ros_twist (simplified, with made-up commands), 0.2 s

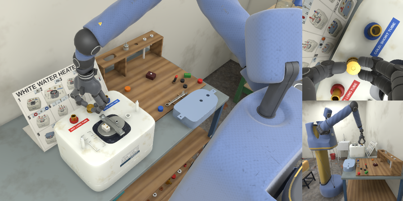R 687 98 217, 3 -3 -100, -87 -48 -1, 22, tips 0 -23 158, 15 19 160, -15 22 160. Base. Camera -83 527 1113, 50 -51 -70, -67 -74 7

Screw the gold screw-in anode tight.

twist: {linear: {x: -0.001, y: -0.004, z: -0.001}, angular: {x: 0.06, y: -0.04, z: -1.85}}
gripper: {position: 0.006}
thumb: {thumb_x: 0.000, thumb_y: 0.000, thumb_z: 0.000}
index: {index_x: 0.000, index_y: 0.000, index_z: 0.000}
middle: {middle_x: 0.000, middle_y: 0.000, middle_z: 0.000}
cmd_vel: {linear: {x: 0.000, y: 0.000}, angular: {z: 0.00}}
